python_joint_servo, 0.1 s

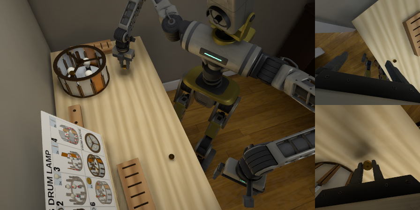R joints 64 129 -104 132 -102 53 -10, 124 -466 78, 0 0 -100, -25 97 0, 26. L joints 123 51 -124 97 -71 80 -134, 460 280 242, 0 0 -100, 13 -99 0, 110. Torso joints 458. Base. Camera 785 169 969, -50 -30 -81, -56 83 4
right.servo_j([1.109, 2.245, -1.818, 2.300, -1.774, 0.926, -0.171])
right.gripper.move(0.026)
left.servo_j([2.145, 0.889, -2.165, 1.692, -1.233, 1.405, -2.338])
left.gripper.move(0.110)
torso.move(0.458)
base.move(0.000, 0.000, 0.000)

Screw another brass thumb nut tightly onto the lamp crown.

right.servo_j([1.096, 2.348, -1.649, 2.348, -1.624, 1.041, -0.268])
right.gripper.move(0.000)
left.servo_j([2.147, 0.889, -2.164, 1.691, -1.231, 1.408, -2.339])
torso.move(0.456)
